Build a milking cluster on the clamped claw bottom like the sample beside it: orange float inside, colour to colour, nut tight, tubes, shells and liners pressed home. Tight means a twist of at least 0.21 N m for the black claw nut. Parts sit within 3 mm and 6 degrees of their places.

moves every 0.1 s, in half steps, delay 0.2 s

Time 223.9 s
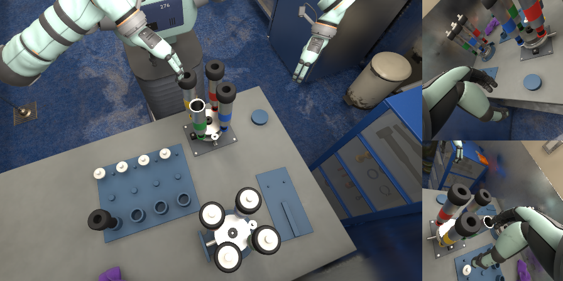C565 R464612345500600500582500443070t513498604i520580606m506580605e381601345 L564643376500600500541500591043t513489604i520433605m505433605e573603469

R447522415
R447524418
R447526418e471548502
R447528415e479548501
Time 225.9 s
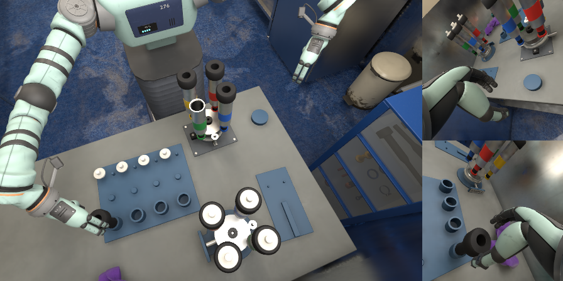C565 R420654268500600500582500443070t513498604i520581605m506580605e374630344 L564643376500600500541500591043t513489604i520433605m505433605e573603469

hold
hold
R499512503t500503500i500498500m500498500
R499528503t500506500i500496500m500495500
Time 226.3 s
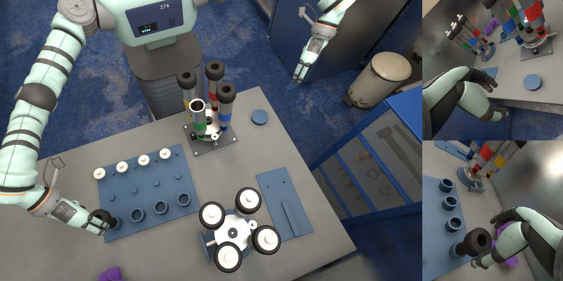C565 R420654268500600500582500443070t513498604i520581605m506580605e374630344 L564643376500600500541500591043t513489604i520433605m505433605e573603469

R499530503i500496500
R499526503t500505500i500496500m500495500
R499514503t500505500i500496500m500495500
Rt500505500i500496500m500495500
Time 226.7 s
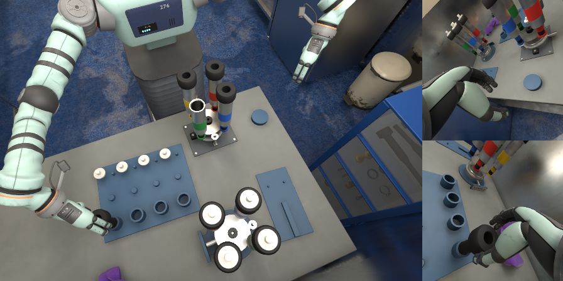C565 R420660268500600500582500443060t513504604i520576605m505575605e374634345 L564643376500600500541500591043t513489604i520433605m505433605e573603469

Rt500505500i500496500m500495500
Rt500505500i500496500m500495500
Rt500505500i500495500m500495500
Rt500499500i500495500m500499500
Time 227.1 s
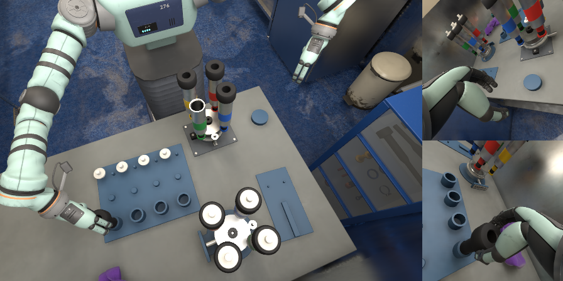C565 R421661268500600500582500443048t513509604i520570605m505568606e374634345 L564643376500600500541500591043t513489604i520433605m505433605e573603469

Rt500501500i500500499
Rt500512499i500497500m500495499
Rt501523496i499492499m500490497
R498494504t502529494i499487499m500486496
R498476504t502526494
R499456503t502527493i499485498m499484496
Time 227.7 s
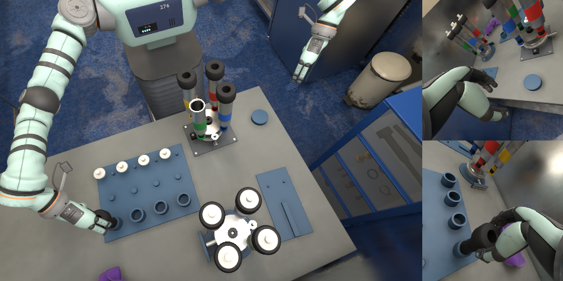C565 R420661268500600500582500443044t513512604i520569605m505568605e374634345 L564643376500600500541500591043t513489604i520433605m505433605e573603469

R504438507500498500500m499484496
R512426516
R527420533500498500500
R542418549499496498500
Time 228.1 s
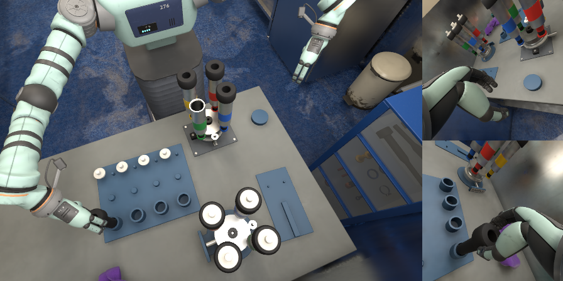C565 R421651269500600500583500444038t513515604i520566605m505565605e375628344 L564643376500600500541500591043t513489604i520433605m505433605e573603469

R553422559500494500500
R558428563
R559430565502496499500
R560432566501494497500
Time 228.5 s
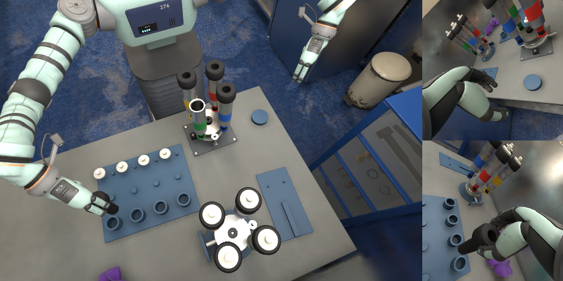C565 R431634279499600500584500446036t513516604i520565605m505563605e375623344 L564643376500600500541500591043t513489604i520433605m505433605e573603469

R564434569501494497500
R564436569502494499500
R564438569500494500500
R565440570500494500500
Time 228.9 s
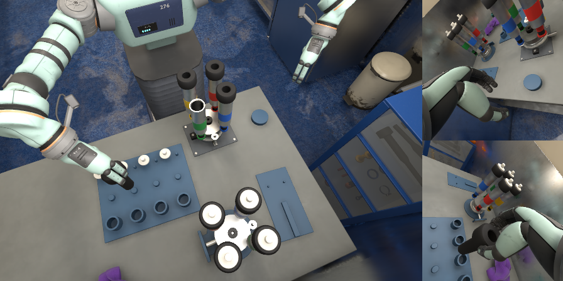C565 R445620294500600500586500449035t513516604i520565605m505563605e378616343 L564643376500600500541500591043t513489604i520433605m505433605e573603469

R565442570502494499500
R565444570502494499500
R565444570
R566446572500496500500
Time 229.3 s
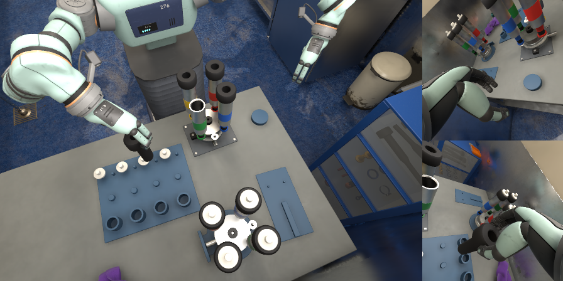C565 R460608309500600500588500453035t513516604i520565605m505563605e387606344 L564643376500600500541500591043t513489604i520433605m505433605e573603469

R567450574500494500500
R566456572501494497500
R562466570501496497500
R555478562500496500500e551486513
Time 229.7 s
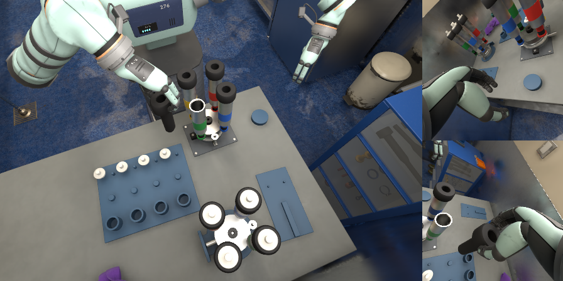C565 R477596327500600500590500457035t513516604i520565605m505563605e398596346 L565643376500600500541500591043t513489604i520433605m505433605e573603469

R537496545
R521512527
R507512512
R498502504501498497500
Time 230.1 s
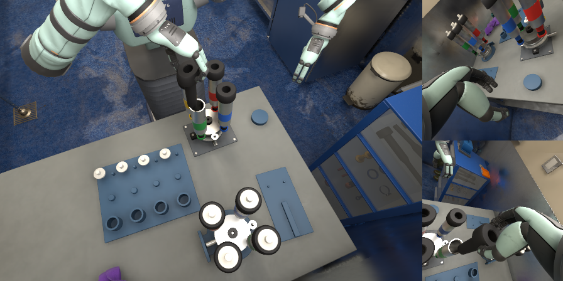C565 R486595337499600500591501458035t513516604i520565605m505563605e406594348 L565643376500600500541500591043t513489604i520433605m505433605e573603469

hold
hold
R497504502499500498500
R495512503497500495500
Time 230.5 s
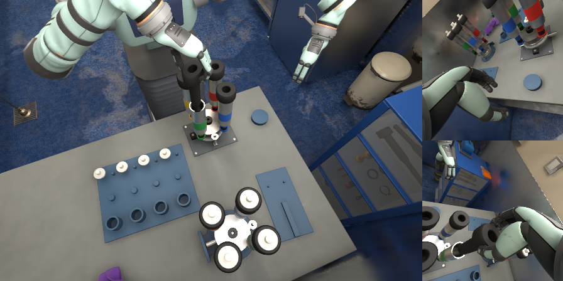C565 R487596337500600500591500459035t513516604i520565605m505563605e405595348 L564643376500600500541500591043t513489604i520433605m505433605e573603469

R494522501
R496534500
R497552502
R497568502
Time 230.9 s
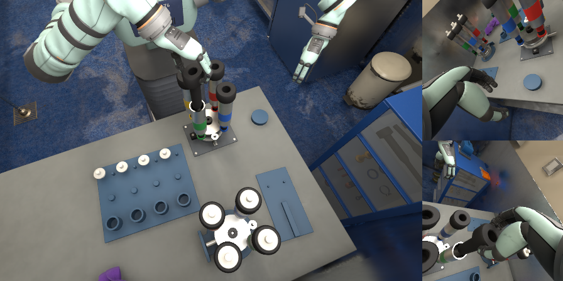C565 R486600337503600499591497459035t513516604i520565605m505563605e403600346 L565643376500600500541500591043t513489604i520433605m505433605e573603469

R497574502
R497572502
R498558501t501524494m500488497
R498538501
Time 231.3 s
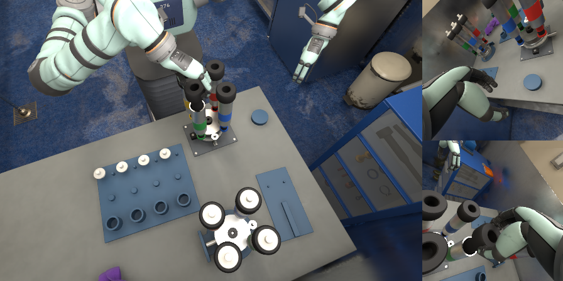C565 R486618337502600499591497459037t513515604i520565605m505564605e399611343 L565643376500600500541500591043t513489604i520433605m505433605e573603469

R497518502
hold
hold
hold
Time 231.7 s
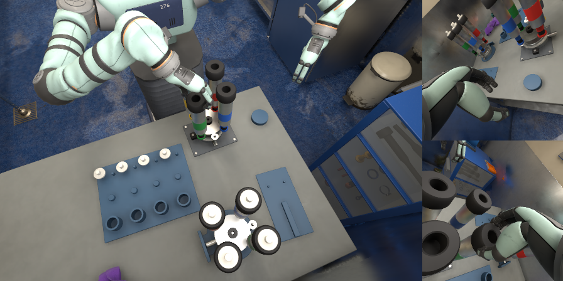C565 R487623337503600499591497459039t513514604i521566605m505565605e399614343 L564643376500600500541500591043t513489604i520433605m505433605e573603469

Rt501521496i498491499m500490498
R497500499t500508499i499497500m500496499
Rt500501500i500499500m500499500
Rt500499500i500501500m500500499
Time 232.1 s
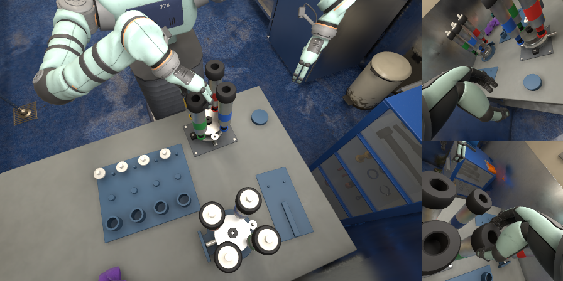C565 R487623337503600499591497459042t513512605i521567605m505566606e399614343 L565643376500600500541500591043t513489604i520433605m505433605e573603469

R497500502m500501500
R497496502t500500499i500502500m500501500
R497476502t500496500i500505500m500504500e513492502
R495458503501500502500t500490500i499511500m501510500
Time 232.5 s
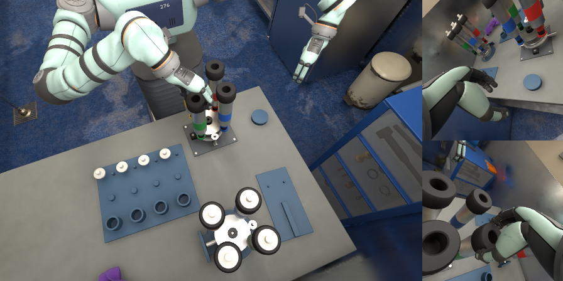C565 R487623337502600499591497459048t513509605i521569605m505569606e399614343 L565643376500600500541500591043t513489604i520433605m505433605e573603469

R479464511t500490500m501510500
R464480518501500502500t500495500i499504500m500505500
R467502516
R477518509501500502500t500501500
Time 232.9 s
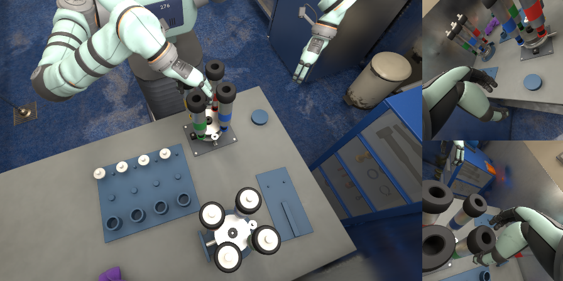C565 R484617338501600499591498459066t513500605i520579606m506578606e397610343 L565643376500600500541500591043t513489604i520433605m505433605e573603469

R489526505i500499500
R497534502m500496501
R499534498i500497500
R498532497m501492502
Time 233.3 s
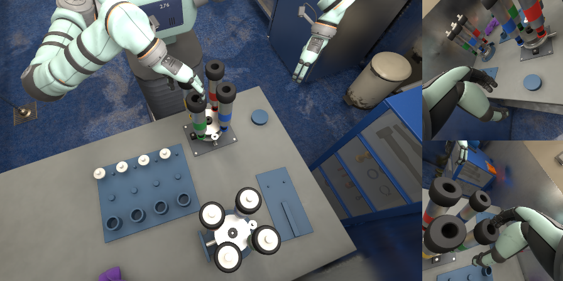C565 R480619341503600498591496459069t513501605i520581605m505584604e393612343 L564642377500600500541501591043t513489604i520433605m505433605e573603469

Ri500494501m501490502
Rm501489503
R499526498t500503500i500492501m501492502
R499504498t500508500i500488501m500488502
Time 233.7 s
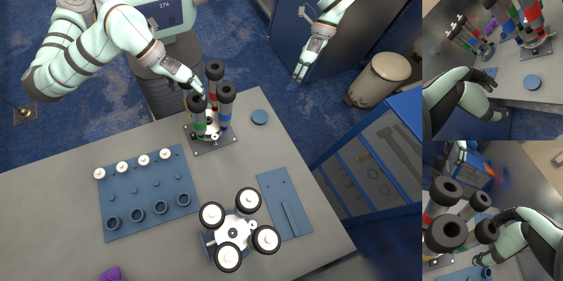C565 R480619340505600497591494459069t513501605i520581605m505584603e393613343 L564643376500600500541500591043t513489604i520433605m505433605e573604469

R498482497t500512500i500486501m500485502
R491468496t500511500i500487500m500486501
R478462495t500511500i500489500m500504500
R458484486t500505499i499498499m500498499
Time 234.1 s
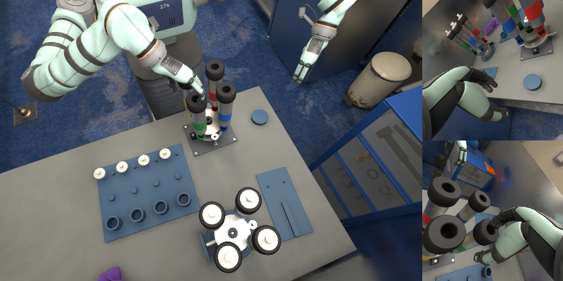C565 R480617339502600499591498459049t513509605i520569606m505572605e394609343 L565643376500600500541500591043t513489604i520433605m505433605e573604469

R442514475t500499500i500498500m500497500e458528498
R436546465t500502500i500497500m500488500e448554497
R434568461t500505500i500496500m500499500
R441582466t501518496i499491498m500495498
